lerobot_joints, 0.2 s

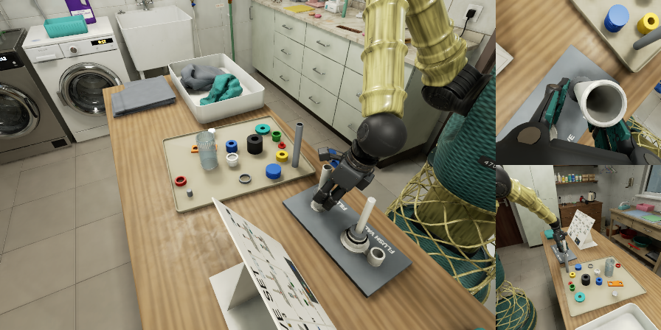R joints 149 21 26 116 -60 -60 -50, 664 -213 77, 8 -29 -95, -97 -25 0, 41. Torso joints 456. Camera 1102 39 612, -43 -60 -67, -79 61 -3
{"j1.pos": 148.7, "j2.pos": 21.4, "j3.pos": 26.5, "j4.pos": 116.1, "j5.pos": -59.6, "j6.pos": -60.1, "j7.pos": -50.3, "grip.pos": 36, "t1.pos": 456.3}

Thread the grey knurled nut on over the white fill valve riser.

{"j1.pos": 148.4, "j2.pos": 21.4, "j3.pos": 26.4, "j4.pos": 116.2, "j5.pos": -59.9, "j6.pos": -59.8, "j7.pos": -50.0, "grip.pos": 28, "t1.pos": 456.8}
